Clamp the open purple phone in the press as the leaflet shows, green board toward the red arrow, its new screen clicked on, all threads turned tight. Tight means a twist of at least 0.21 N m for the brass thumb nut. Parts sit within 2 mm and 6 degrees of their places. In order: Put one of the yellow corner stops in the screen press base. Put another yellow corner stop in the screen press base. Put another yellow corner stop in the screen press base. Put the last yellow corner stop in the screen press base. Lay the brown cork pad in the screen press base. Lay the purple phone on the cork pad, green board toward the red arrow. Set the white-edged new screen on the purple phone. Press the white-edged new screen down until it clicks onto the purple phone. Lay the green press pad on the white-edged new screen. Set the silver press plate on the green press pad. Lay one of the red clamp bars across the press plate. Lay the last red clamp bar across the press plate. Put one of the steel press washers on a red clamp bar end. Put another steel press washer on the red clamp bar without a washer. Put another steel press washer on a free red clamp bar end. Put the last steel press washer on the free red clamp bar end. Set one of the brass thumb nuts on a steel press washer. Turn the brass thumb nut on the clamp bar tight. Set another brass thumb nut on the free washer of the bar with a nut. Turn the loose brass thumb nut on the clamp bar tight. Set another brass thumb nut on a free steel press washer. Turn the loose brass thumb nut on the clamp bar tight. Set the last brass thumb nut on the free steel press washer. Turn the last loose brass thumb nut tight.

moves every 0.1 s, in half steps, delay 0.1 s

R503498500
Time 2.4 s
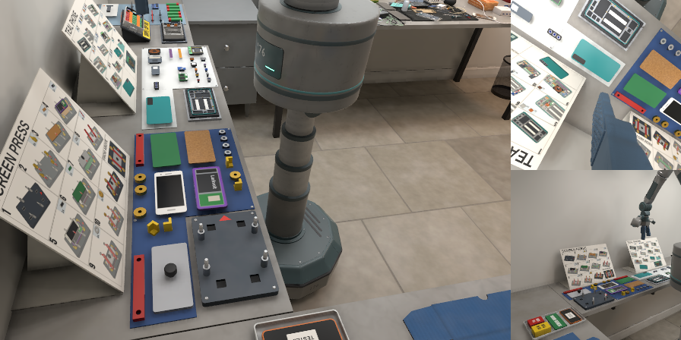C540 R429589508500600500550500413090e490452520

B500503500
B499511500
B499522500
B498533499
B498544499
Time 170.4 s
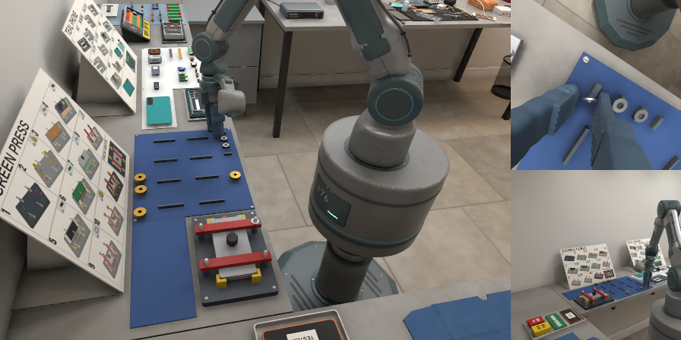C540 R481665481509598482546480413021e532528476

hold
R503500500
hold
hold
R502500501
hold
hold
R502500501500500500492
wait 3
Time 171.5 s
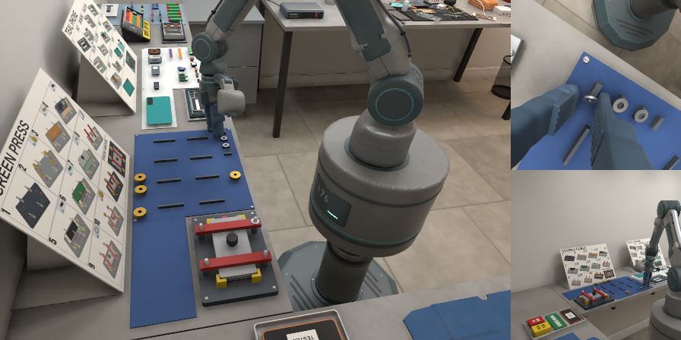C540 R481665482509598482546479413017e531528476

hold
hold
R500498500
R498496499
R497492498
R497488498
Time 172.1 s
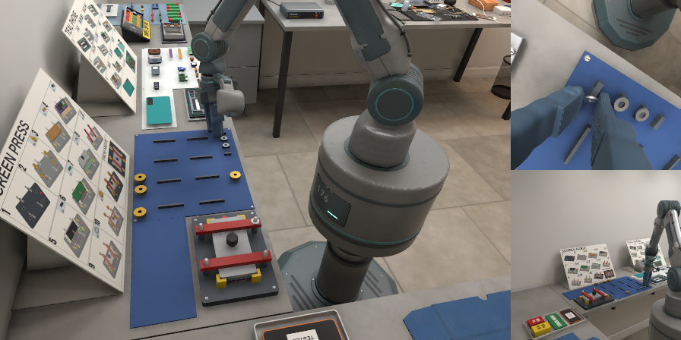C540 R480665482509598482546479413016e531528476

R498486499
R500486497
R501490498
hold
hold
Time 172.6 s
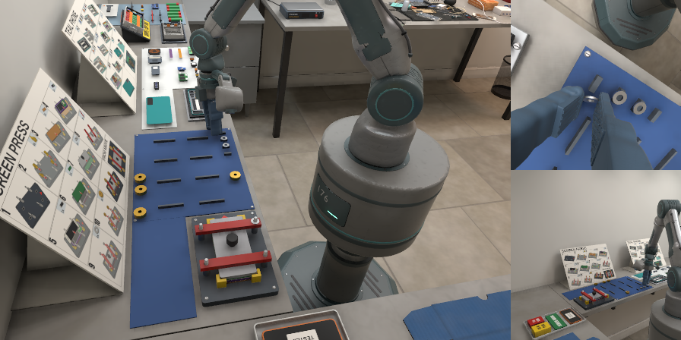C540 R479663481509598482546479413016e532527475

R502486494499496502500
R503468487498492503500
R504442470498480506500
R504422450495468509500
R507420427491454511500
R511432409486442512500
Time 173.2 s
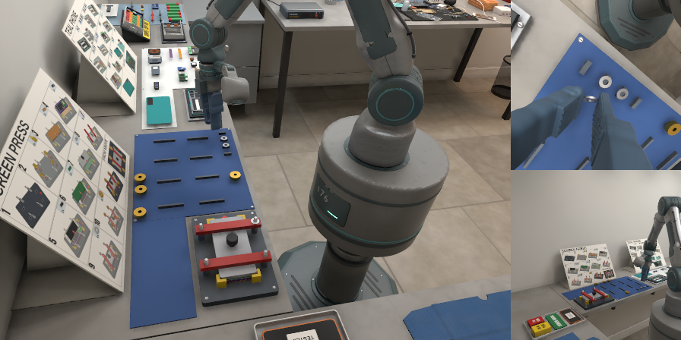C540 R480653475508598481558480421016e539522471

R513456393482430514500
R518478380477422513500
R522492372475418509500
R526496370473416505500
R530498371472414501500
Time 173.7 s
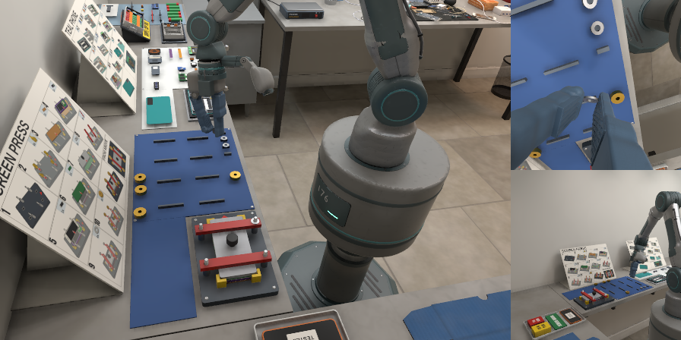C540 R484643448513595472594479473016e545517460

R536498370471414498500
R541498374472414493500
R543496374473416489500
R548496377474416485500
R548496380476416481500
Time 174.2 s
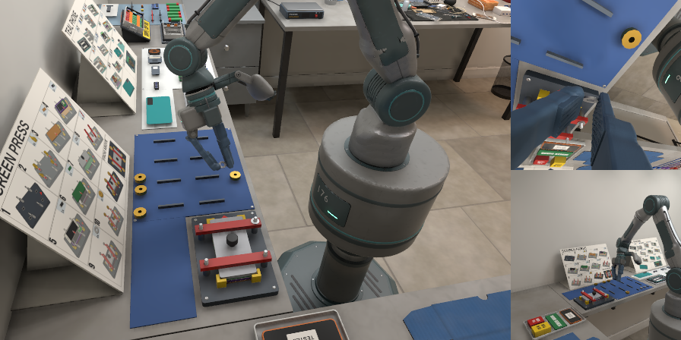C540 R493642416540587470584478550016e537523447

R553498384482416478500
R555498385486416476500
R557504389489418476500
R553510397491422475500
R549524412496432476500
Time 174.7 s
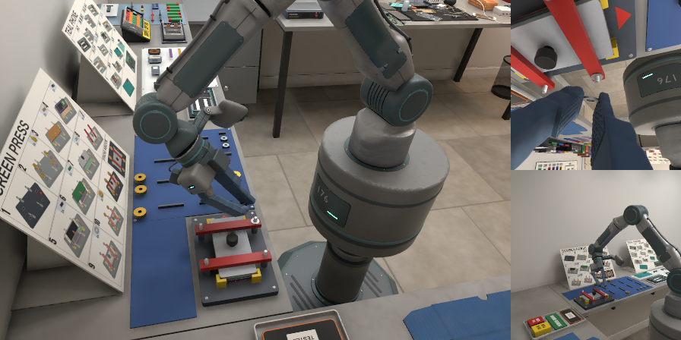C540 R506642386568573501521478595016e528536422

R541534425499444482500
R529532454500462487500
R516522477499480494500
R507508495500494497500
R502500501
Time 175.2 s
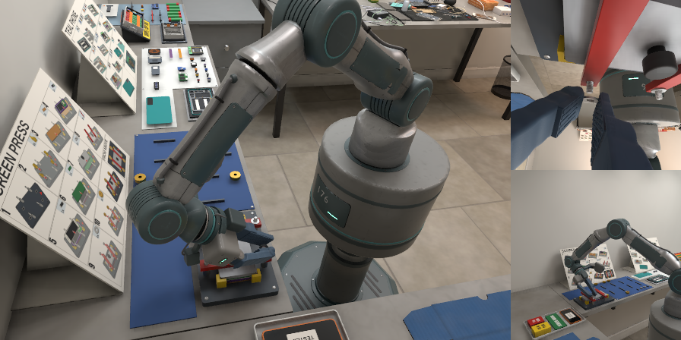C540 R515649370571563533475479594016e527552400

hold
hold
hold
hold
R501498506
hold
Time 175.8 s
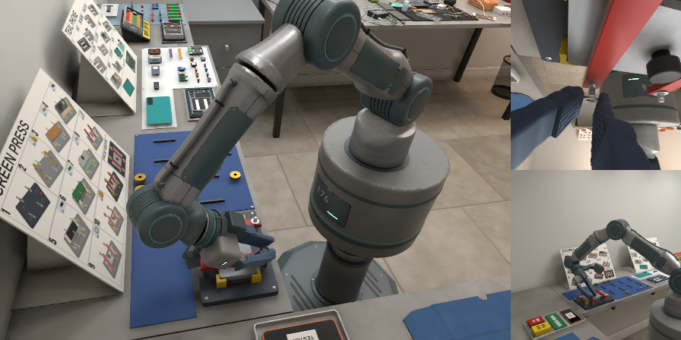C540 R516649369571562533474479594016e527553400

hold
hold
R502500501499498502500
R503500502
R505502504
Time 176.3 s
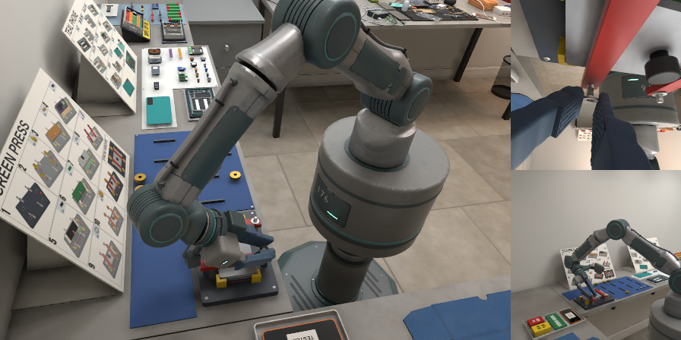C540 R516650370570563533474479594016e527553400

R505504504502498501500
R503506502
R502506501
hold
hold
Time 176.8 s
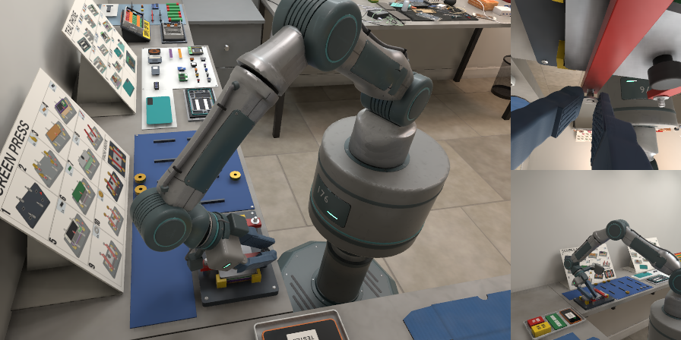C540 R516651370570563535473478594016e527553399

hold
R500498503500500500506
hold
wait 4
R500496503
hold
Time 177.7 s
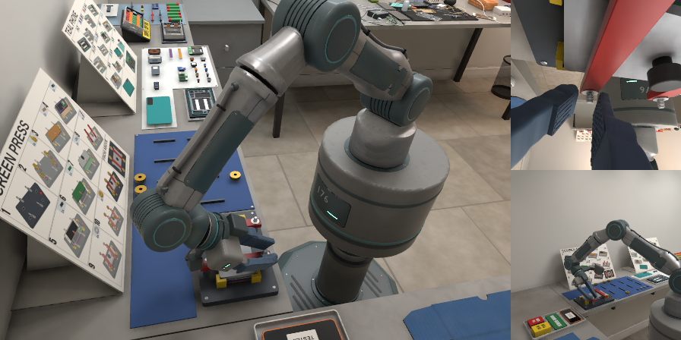C540 R516651370570563535473478594022e527554399

hold
hold
R502482501
R500464503499502502500
R499442512498510503500
R496430525498522506504
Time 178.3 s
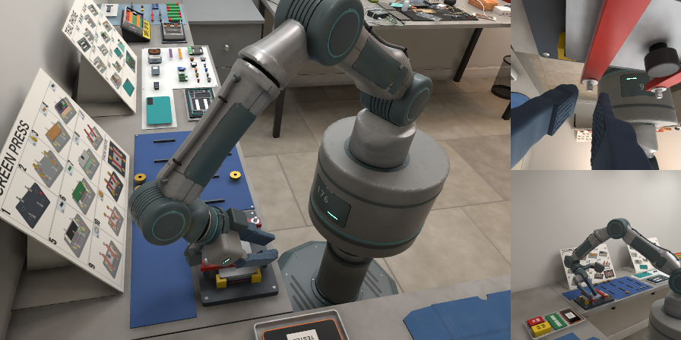C540 R516647370570563534474478594022e528551400

R489440550499544512500
R480462571499564517500
R474482589502580520500
R470494596505588522500
R469500601510590523500
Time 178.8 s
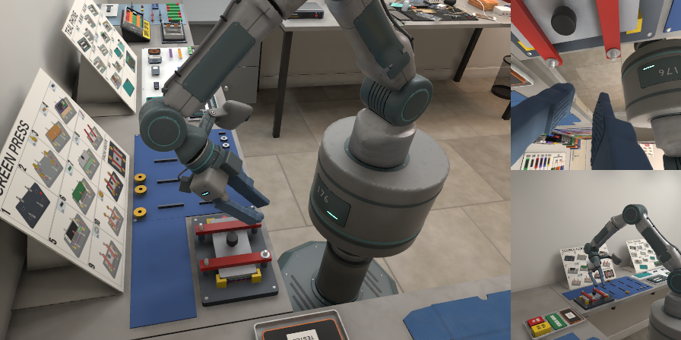C540 R511637386568573497527479594026e532533421

R468500605514590521500
R467500604518590519500
R466500605520590516500
R467500606524590511500
R467500609527590508500
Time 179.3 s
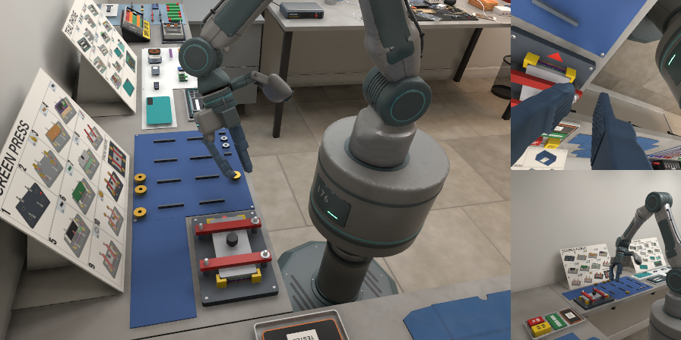C540 R502638413536585463589480540026e545518447

R467500609528590504500
R467500609528590499500
R466500611527590495500
R468500612525590491500
R471500612523590487500
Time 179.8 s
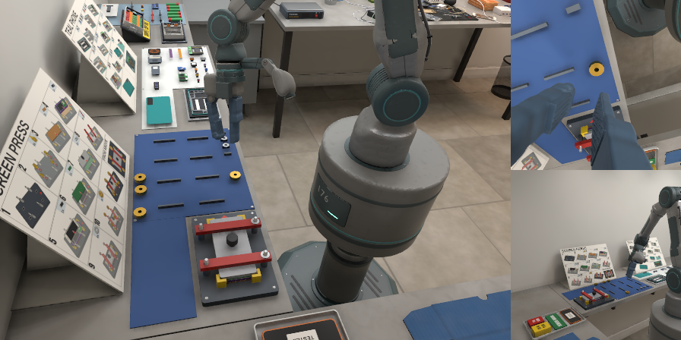C540 R492638441505594466588480458026e557512458

R472500610522590485500
R472502607519588479500
R475510600515582478500
R481536582511564483500
R488562557507546488494
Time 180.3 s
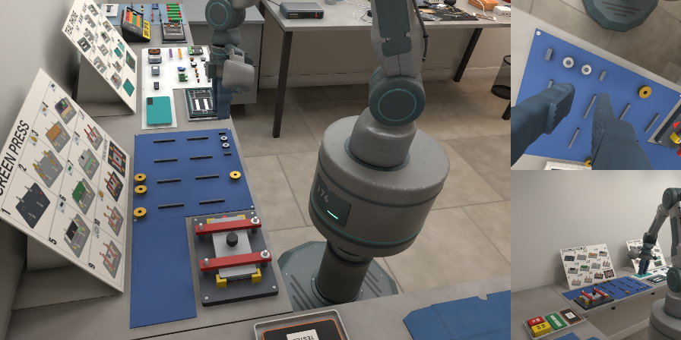C540 R485640469500598480529481406026e555514465

R493582528505524494500
R498586509
R503568500502500501500
R503540500
R503516500
